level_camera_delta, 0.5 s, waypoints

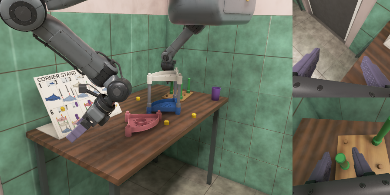R 188 433 1685, 22 69 69, 95 0 -30, 48. L -231 362 747, -72 70 3, 4 0 100, 94. Base. Camera 1245, 0 31 95, 100 -1 0

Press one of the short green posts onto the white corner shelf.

R501502501500500500460 L500500501 B500500500
